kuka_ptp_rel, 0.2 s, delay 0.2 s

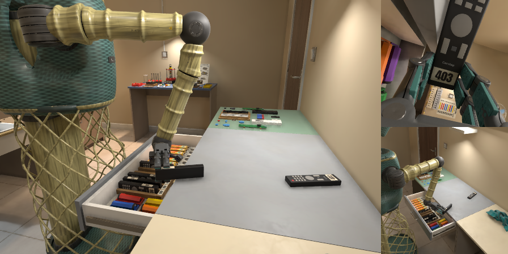R joints 93 -10 6 115 88 93 -69, 485 -334 825, 23 -97 -5, 2 -5 100, 43. Torso joints 757. Base. Camera 659 -1017 1214, -10 94 -31, 99 10 -1

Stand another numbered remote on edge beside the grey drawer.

PTP_REL {A1 -0.09, A2 -0.06, A3 0.01, A4 -0.14, A5 0.06, A6 0.06, A7 0.18}
GRIP(65.6)
